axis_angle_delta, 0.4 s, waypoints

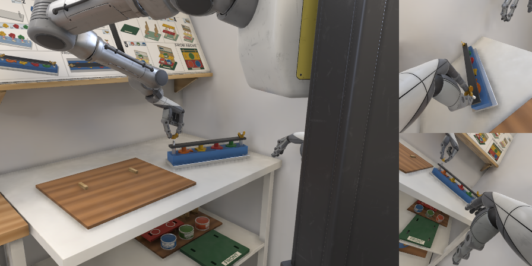R 357 -159 62, 31 12 -94, 88 33 34, 104, tips 9 -10 133, 25 112 135, 7 113 135, -11 113 131. L 594 181 121, 1 0 -100, -37 93 -1, 4, tips 16 -37 134, 17 -65 135, 7 -48 68, -11 -47 60. Base. Camera -485 400 415, 93 -27 -25, -28 -96 2

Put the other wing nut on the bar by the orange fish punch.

right position: 0.0 0.0 0.0; rotation: -0.06 1.00 0.05 0.1; index: 0.0 0.0 0.0; middle: 0.0 0.0 0.0; ring: 0.0 0.0 0.0
left position: 0.0 -0.1 -0.6; rotation: 0.83 0.56 0.03 0.5; gripper: 0.0; thumb: 0.0 -1.3 -0.4; index: 0.2 1.1 -0.3; middle: 0.0 0.0 0.0; ring: 0.0 0.1 0.0
base: 0.0 0.0 0.0
